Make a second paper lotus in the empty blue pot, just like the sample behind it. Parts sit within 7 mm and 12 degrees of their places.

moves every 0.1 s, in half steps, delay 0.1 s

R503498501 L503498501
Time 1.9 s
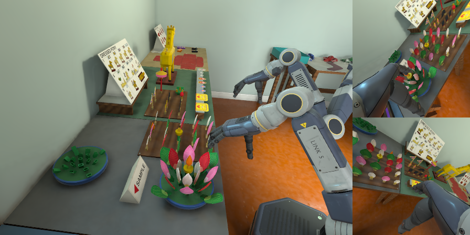C532 R590599460500600500413500550096t515488623i521606624m504606625r487607622l472604602e646599404 L550600370500600500586500450096t515512623i521394624m504394625r487393622l472396602e601598305

hold
R503500501 Li501500500r500511501l500502501
Li502500500m501500500r500542494l502524507
Li502500500m502500500r502563467l506554496
Lr503549448l507560468
Ll505537455
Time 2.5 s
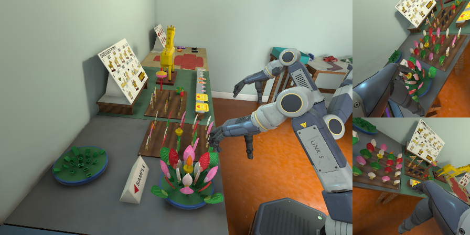C532 R590599460500600500413500550096t515488623i521606624m504606625r487607622l472604602e646599404 L550600370500600500586500450096t515512623i523394624m506394625r489458589l477452596e601598305

Ll501510466
Ll500500486
Lr500500498l500498495
R512500510500498500500 Lr500499496l500499497
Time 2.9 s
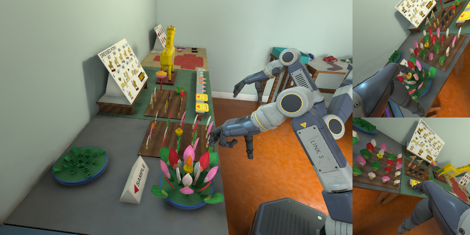C532 R590599460500600500413500550096t515488623i521606624m504606625r487607622l472604602e646599404 L550600370500600500586500450096t515512623i523394624m506394625r490460570l479462562e601598305

R525504521500496500500
R549512542500492500500 Lr500500498
R576516566500488500500e484504525 Lr500500499
R592520583498484501500e470472516
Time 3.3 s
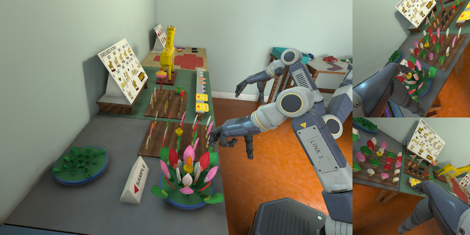C532 R598601467501600500411500546096t515488623i521606624m504606625r487607622l472604602e644600407 L550600370500600500586500450096t515512623i523394624m506394625r490460567l478461560e601598305

R597522589500482500500e456432510
R601522587502482499500e443408528
R601524587502482499500e433396561
R601524589500482500500e429388597
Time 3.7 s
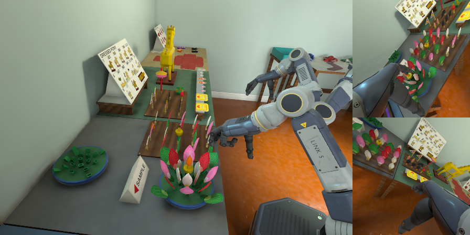C532 R621606488500600500406500533096t515488623i521606624m504606625r487607622l472604602e632582415 L550600370500600500586500450096t515512623i523394624m506394625r490460566l478461560e601598305

R602524591502482499500e441384631
R602524591502482499500e462394658
R601524589502482499500e490400673
R599522588502482499500e516408670
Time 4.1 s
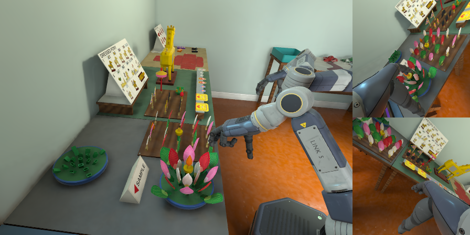C532 R643612508499600499402499520096t515488623i521606624m504606625r487607622l472604602e624558449 L550600370500600500586500450096t515512623i523394624m506394625r490460566l478461560e601598305

R595520585501482497500e542418661
R580516569502486499500e546450625
R556512545502492499500e532488578
R531506524502496499500e516502539
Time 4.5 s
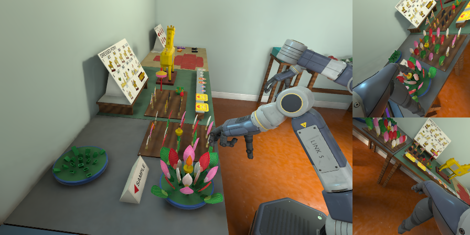C532 R660616522499600500400500510096t515488623i521606624m504606625r487607622l472604602e632546477 L550600371500600500586500450096t515512623i523394624m506394625r490460566l478461560e601599305

R512500510502498499500
R503498501
hold
hold
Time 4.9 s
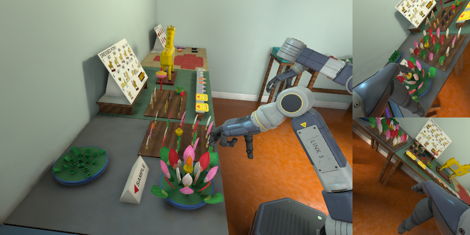C532 R661616524500600500400500509096t515488623i521606624m504606625r487607622l472604602e633547479 L550600370500600500587500450096t515512623i523394624m506394625r490460566l478461560e601598305

hold
hold
R503500501
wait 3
R503496501 L502494499
R503484501e500486500 L502484499e500486500
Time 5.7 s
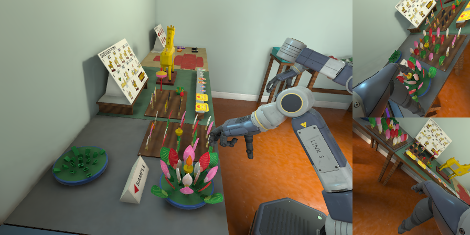C532 R661616524500600500400500509096t515488623i521606624m504606625r487607622l472604602e633547479 L550600370500600500586500450096t515512623i523394624m506394625r490460566l478461560e601598305

R502470499e500470500 L503472501e501472502
R502460499e500460500 L503460501e500460500
R504452498e499456498 L503450501e496452500
R502448499e501454497 L502446499e494450501
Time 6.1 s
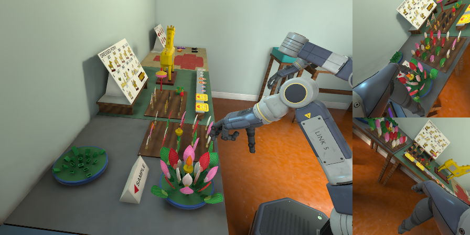C532 R661607524500600500400500509096t515488623i521606624m504606625r487607622l472604602e633538479 L550591370500600500587500450096t515512623i523394624m506394625r490460566l478461560e601590304

R502454499e499458498 L502452499e496456502
R503456501e500458500 L503456501e498458501
R503458501e500458500 L503458501e498460501
R503460501e500460500 L503460501e498460501
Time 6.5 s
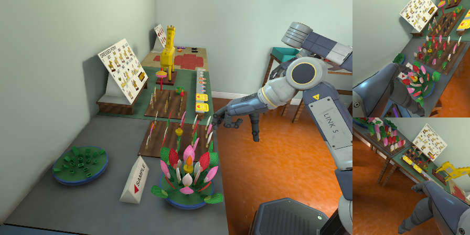C532 R661596524500600500400500509096t515488623i521606624m504606625r487607622l472604602e633528479 L550580370500600500586500450096t515512623i523394624m506394625r490460566l478461560e600580305

R502462499e500464500 L502460499e500462500
R502462499e500462500 L502460499e500460500
R502460499e499460498 L502458499e498460501
R502460499e500462500 L503460501e499462503
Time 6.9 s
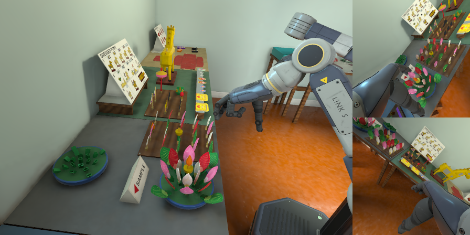C532 R661588524500600500400500509096t515488623i521606624m504606625r487607622l472604602e633520479 L550572370500600500587500450096t515512623i523394624m506394625r490460566l478461560e601571305

R503464501e498462501 L503464501e503464501
R503472501e499466503 L503472501e507468501
R503486501e498480501 L504484498
hold
